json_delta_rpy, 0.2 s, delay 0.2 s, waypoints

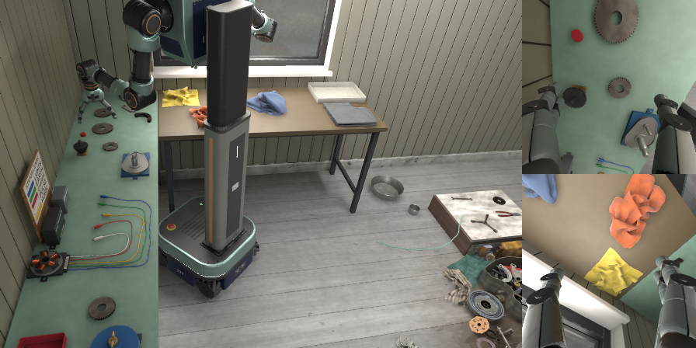R 353 -380 270, 0 0 -100, 0 100 0, 126, tips 0 -75 146, 12 74 147, -12 74 147. L 464 221 143, 0 0 -100, -57 -82 0, 126, tips 0 75 145, 12 -74 147, -12 -74 147. Base. Camera -1003 1146 1123, 41 -67 -61, -82 -57 8

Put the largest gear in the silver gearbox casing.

{"right": {"position": {"x": -0.3, "y": 0.5, "z": 0.6}, "rotation": {"roll": -0.1, "pitch": -0.1, "yaw": 0.0}}, "left": {"position": {"x": -0.4, "y": 0.7, "z": 0.5}, "rotation": {"roll": -0.1, "pitch": 0.0, "yaw": 0.8}}, "base": {"forward": 13.2, "left": -17.7, "turn_left": -9.0}}
